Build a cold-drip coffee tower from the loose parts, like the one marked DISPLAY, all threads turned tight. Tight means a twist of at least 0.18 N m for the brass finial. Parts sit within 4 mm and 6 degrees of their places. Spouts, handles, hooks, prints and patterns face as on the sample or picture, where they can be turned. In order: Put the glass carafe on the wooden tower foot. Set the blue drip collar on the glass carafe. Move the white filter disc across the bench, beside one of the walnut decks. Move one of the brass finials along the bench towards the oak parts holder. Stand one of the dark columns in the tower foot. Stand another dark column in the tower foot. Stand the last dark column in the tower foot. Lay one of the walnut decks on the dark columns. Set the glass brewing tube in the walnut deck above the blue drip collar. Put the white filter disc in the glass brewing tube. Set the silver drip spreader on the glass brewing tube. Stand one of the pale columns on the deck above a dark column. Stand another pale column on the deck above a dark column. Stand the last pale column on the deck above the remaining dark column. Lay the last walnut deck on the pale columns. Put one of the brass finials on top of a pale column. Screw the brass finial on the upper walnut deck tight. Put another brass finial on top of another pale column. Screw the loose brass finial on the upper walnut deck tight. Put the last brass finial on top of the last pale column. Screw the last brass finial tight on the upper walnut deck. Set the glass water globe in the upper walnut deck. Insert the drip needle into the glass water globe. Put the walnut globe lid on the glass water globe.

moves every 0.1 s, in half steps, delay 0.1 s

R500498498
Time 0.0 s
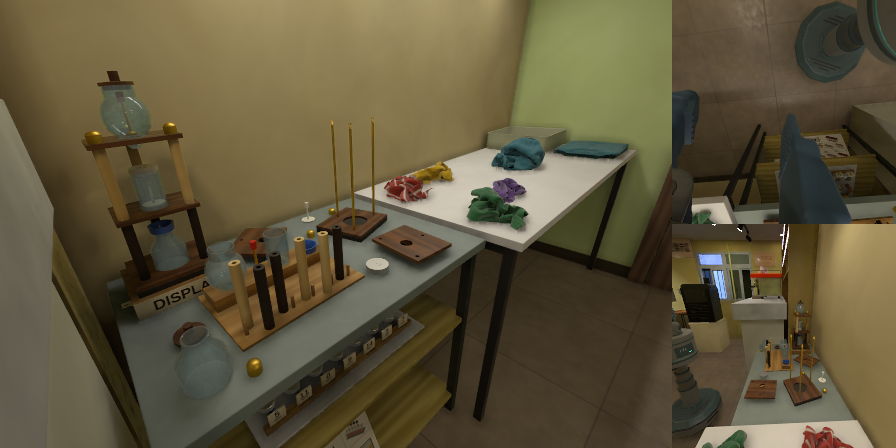C524 R636563312500600499405499469090e615421262

B502500500
B508499500
B517497500
B525496500
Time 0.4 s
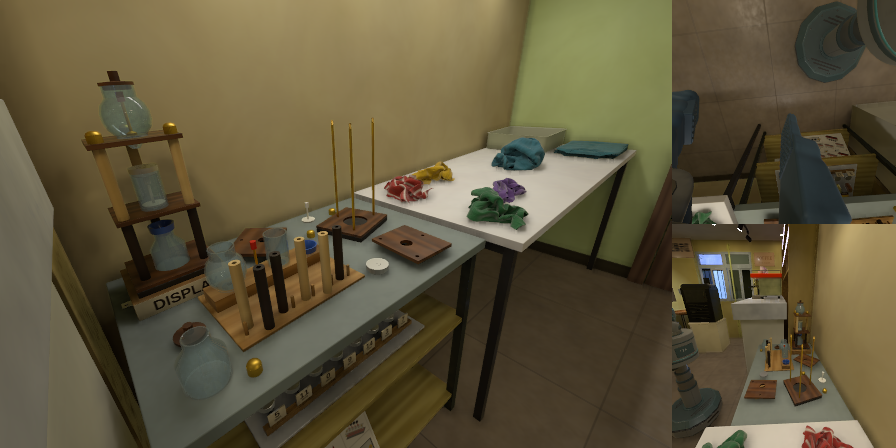C524 R636563314500600499405499469090e615421263

R498498500 B533495501
B540494501
B547492501
B554491501
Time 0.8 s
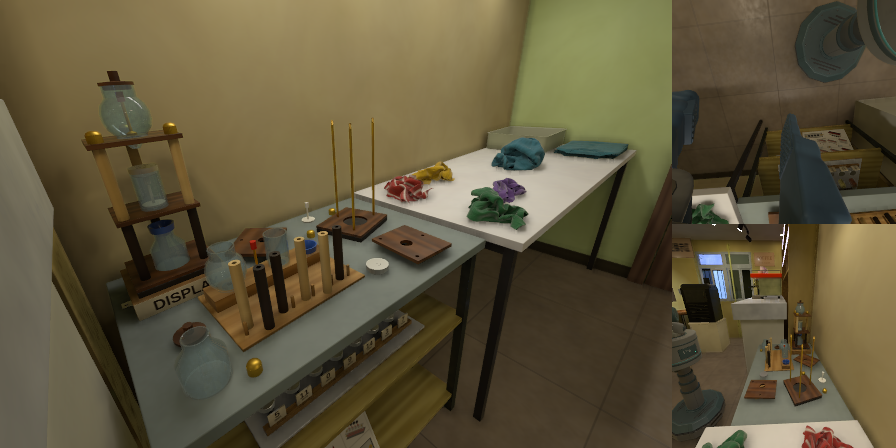C524 R633563329500600499405499469090e612421276

B559491501
B563490501
B566490501
B569489501
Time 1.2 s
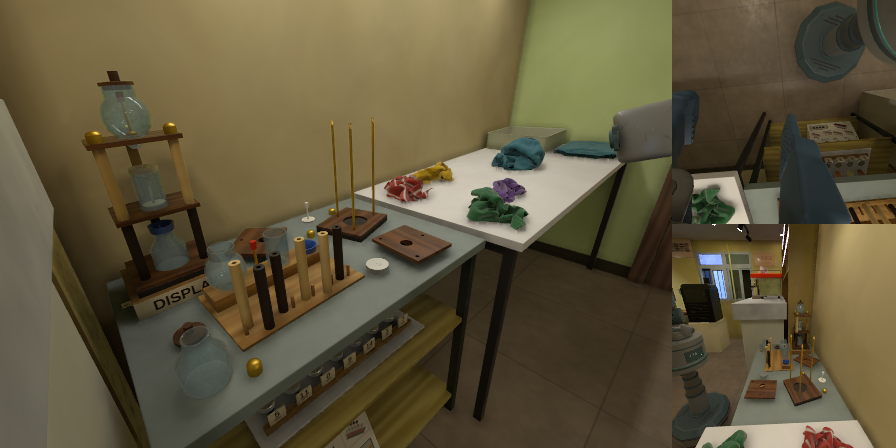C524 R629563355500600499405499469090e608421301

B571489501
B572489501
B571489501
B569489501
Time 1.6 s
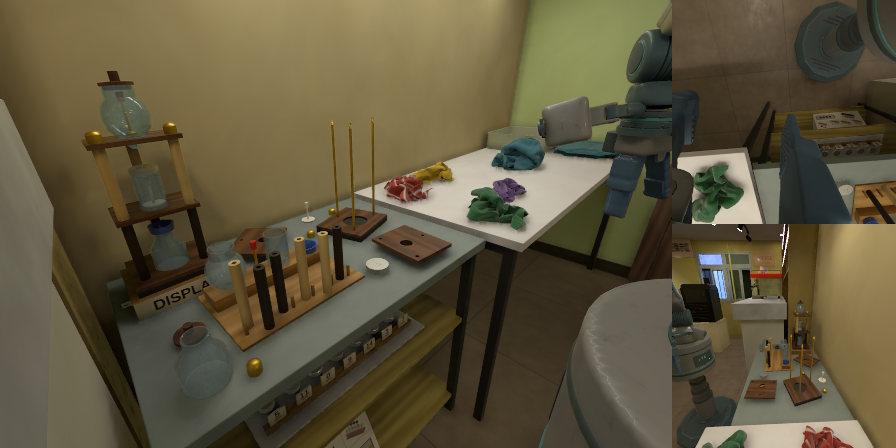C524 R623563386500600499405499469090e603421331

B566489501
B563490501
B558491501
B553492501
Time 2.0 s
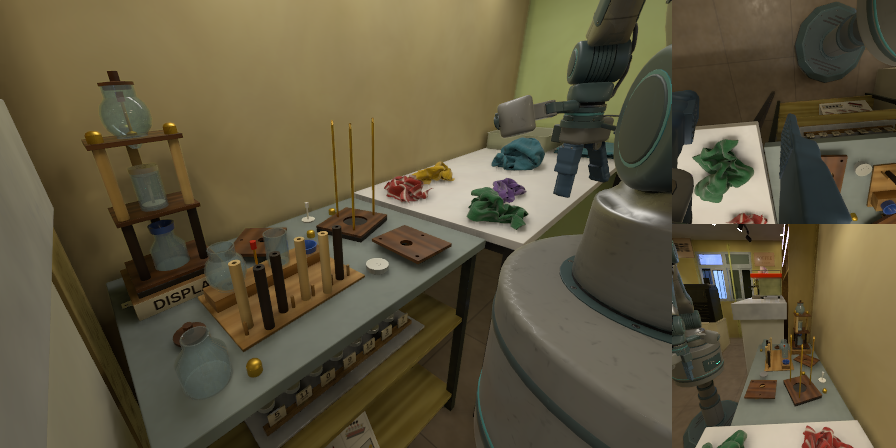C524 R619563414500600499405499468090e599421359

B547493501
B540494501
B532495501
B525496501
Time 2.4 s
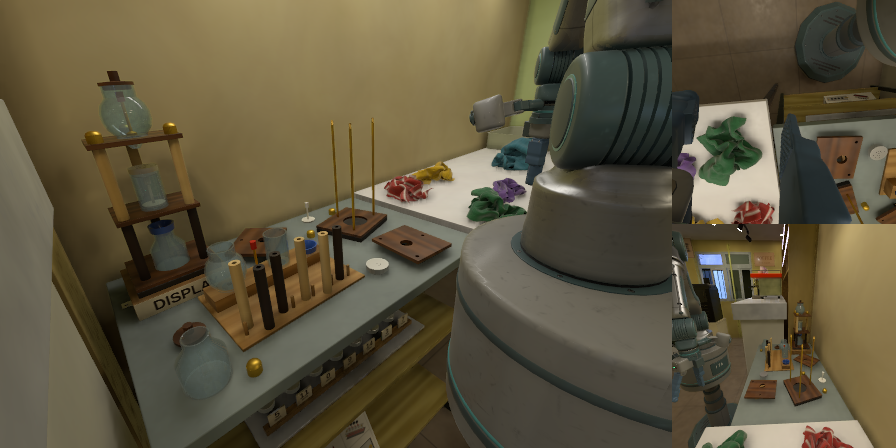C524 R615563431500600499405499468090e595421380

B517497500
B508499500
hold
hold
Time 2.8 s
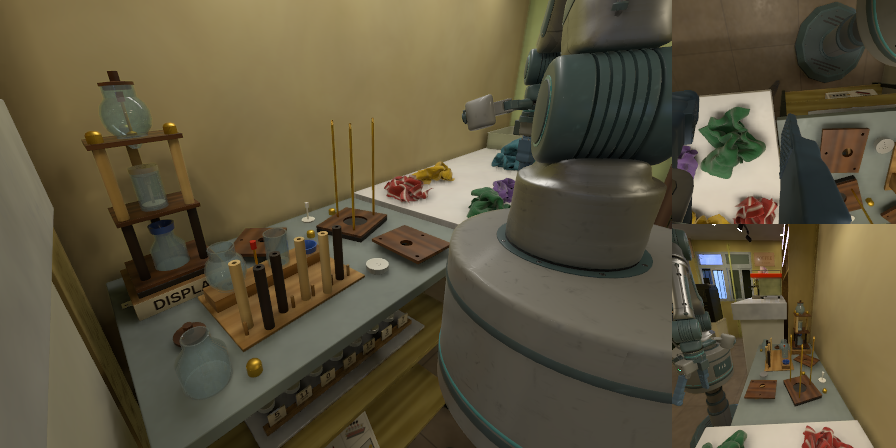C524 R614563439500600499405499468090e593421388

hold
hold
R498500499
R499510496e500514502
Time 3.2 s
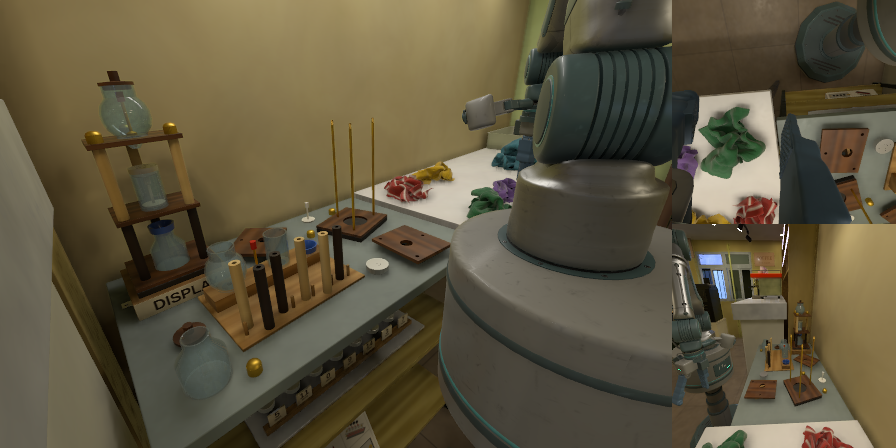C524 R614563439500600499405499468090e593421388

R499526496e500530500
R500542498e501544504
R500548498e502548508
R500548498e502546508
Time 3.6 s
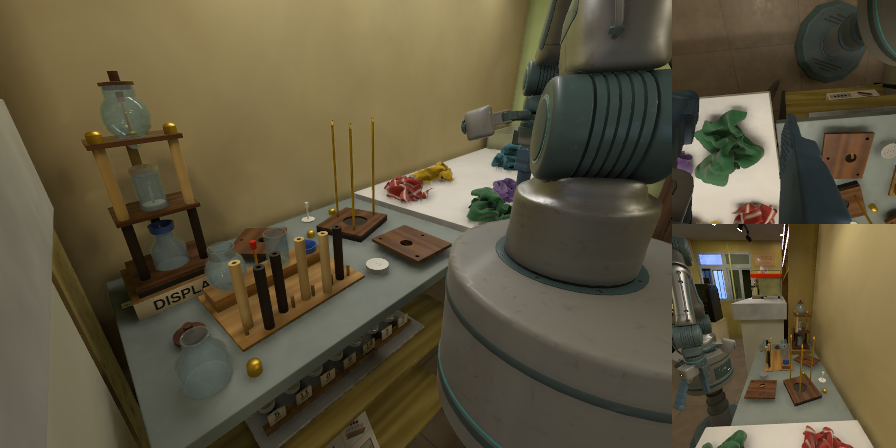C524 R614570439500600499405499468090e594426388

R499542496e501544504
R497534497e497540497
R498518499e496530491
R500504498
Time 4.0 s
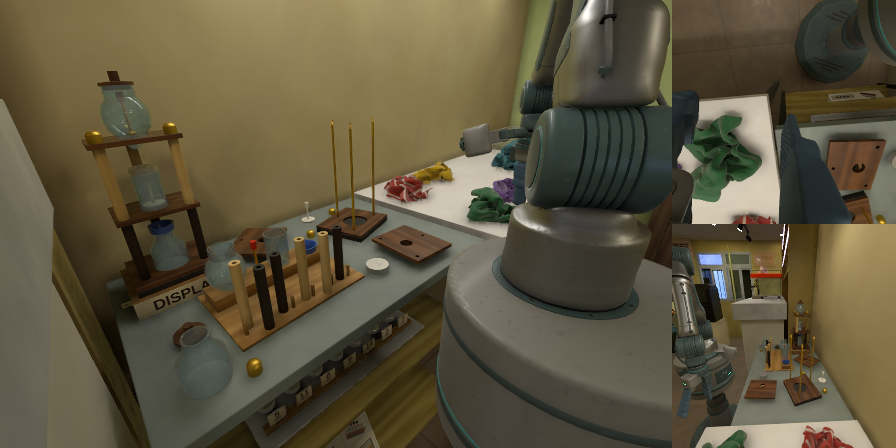C524 R614579439500600499405499468090e594435389

hold
hold
hold
hold
